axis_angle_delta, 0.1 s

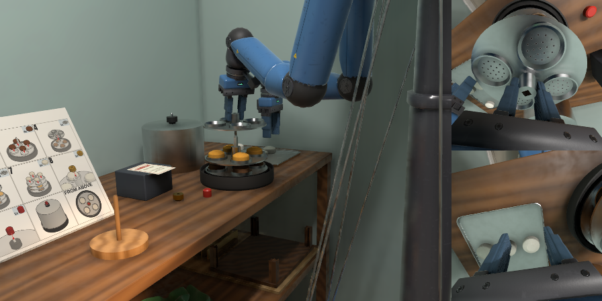R 340 -365 112, 0 0 -100, 26 97 0, 57. L 412 -158 202, 17 -23 -96, 81 59 0, 29. Base. Camera 56 1144 398, 28 -94 -22, -96 -28 -4

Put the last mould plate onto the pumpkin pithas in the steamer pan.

right position: 0.0 0.0 0.0
left position: 0.0 0.0 -1.0; rotation: 0.93 -0.38 0.00 0.5; gripper: 0.0
